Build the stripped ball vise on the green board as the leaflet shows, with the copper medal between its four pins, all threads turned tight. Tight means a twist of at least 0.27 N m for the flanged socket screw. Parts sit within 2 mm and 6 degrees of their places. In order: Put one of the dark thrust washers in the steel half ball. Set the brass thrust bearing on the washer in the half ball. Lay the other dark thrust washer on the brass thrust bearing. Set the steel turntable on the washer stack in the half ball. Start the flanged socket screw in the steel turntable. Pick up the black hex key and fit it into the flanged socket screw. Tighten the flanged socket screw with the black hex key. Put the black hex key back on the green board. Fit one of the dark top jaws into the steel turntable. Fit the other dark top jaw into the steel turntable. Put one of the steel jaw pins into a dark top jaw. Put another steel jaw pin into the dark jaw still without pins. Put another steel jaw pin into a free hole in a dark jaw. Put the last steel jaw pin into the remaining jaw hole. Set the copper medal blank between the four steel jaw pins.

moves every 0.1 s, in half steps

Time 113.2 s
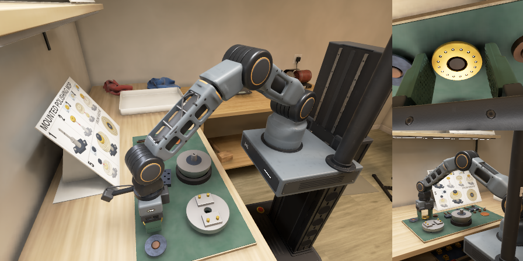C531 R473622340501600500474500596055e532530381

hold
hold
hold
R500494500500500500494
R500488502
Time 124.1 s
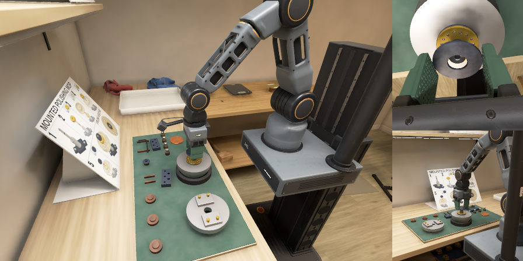C531 R500603389501600500474500596053e559497410

hold
R500500500
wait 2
R500502500
R500506498500498502500
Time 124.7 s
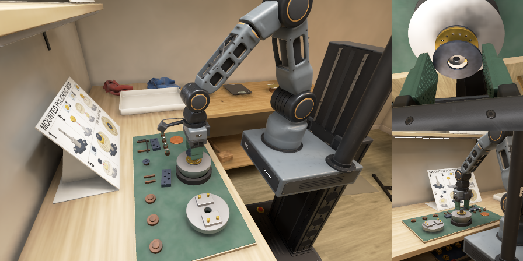C531 R500603389500600500473500596053e559497410

R500508498
R500508498
R500510500
R500510500
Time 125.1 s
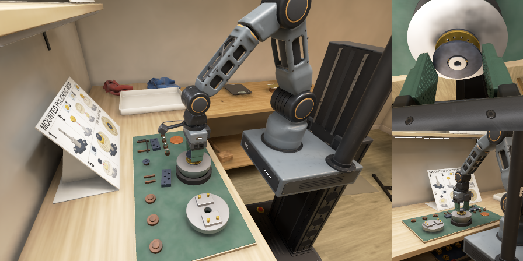C531 R501605389500600500473500596053e558497409

R500510500
R500510500
R500510500
R500510500
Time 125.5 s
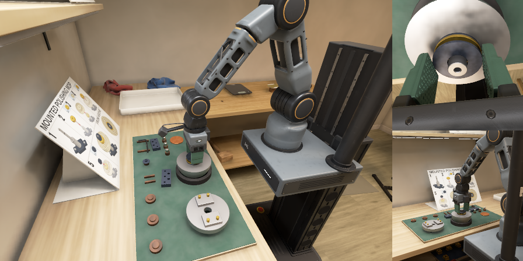C531 R500608389500600500473500596053e556498409

R500510500
R500508500
R500506500
hold
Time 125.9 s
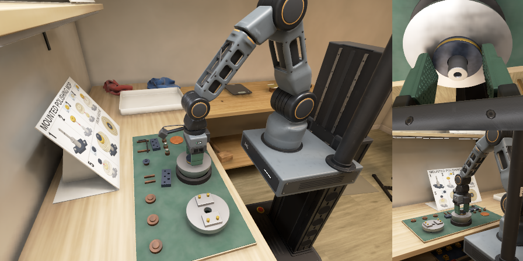C531 R500609389500600500473500596053e555498408

hold
R500500500
hold
hold
hold
R500500500500500500510
R500500500500500500509
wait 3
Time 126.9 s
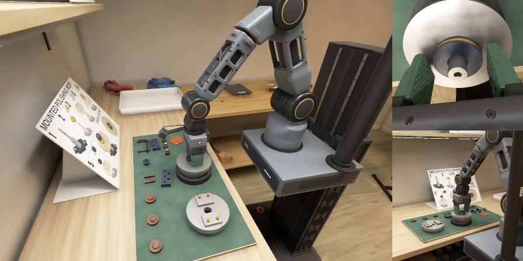C531 R500609389500600500473500596062e555498408

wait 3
R500498500
R500492500498500500532
R503476494
R504462487
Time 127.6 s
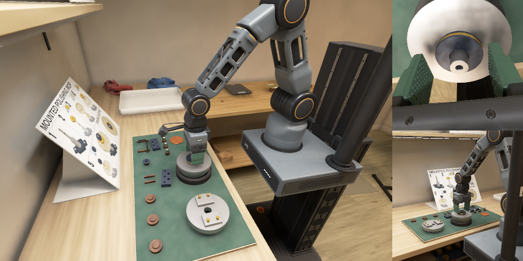C531 R501605388500600499473501596070e557498409

R511464473
R517474458
R527488440
R534498423
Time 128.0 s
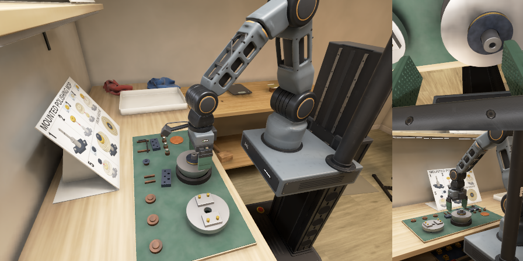C531 R505601377500600499473501596094e562496407

R537508413
R538516409500502498500
R540522408
R540522409
